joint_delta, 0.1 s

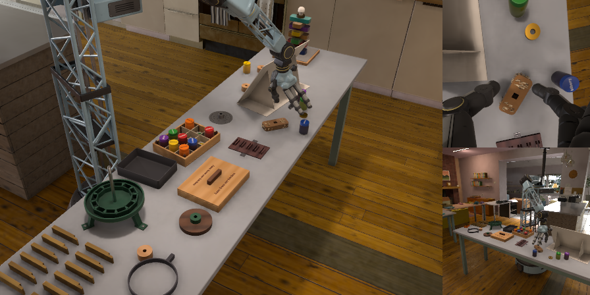R joints 65 88 41 74 109 -36 -98, 668 -493 112, 15 -1 -99, 13 -99 3, 57, tips 0 -41 176, 30 124 157, 0 39 178, -30 124 158. Torso joints 861. Base. Camera -703 -1763 1194, 50 63 -59, 79 -61 1

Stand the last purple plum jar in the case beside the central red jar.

R458535535426507489456501t500499500i500499501m500500500r500500500 B500500500
